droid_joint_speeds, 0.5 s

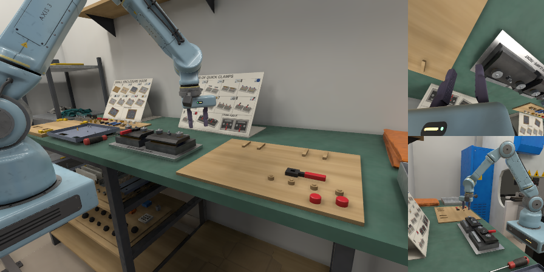R joints 20 29 -10 112 -4 45 -92, 471 -214 117, 1 0 -100, -71 71 -1, 37. Torso joints 538. Base. Camera -61 -630 267, 79 55 -28, 56 -83 -6

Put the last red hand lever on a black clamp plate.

[0.57, 0.23, 0.19, -0.48, -0.22, 0.28, -0.94, 0.48, 0.000, 0.000, 0.000, 0.000]
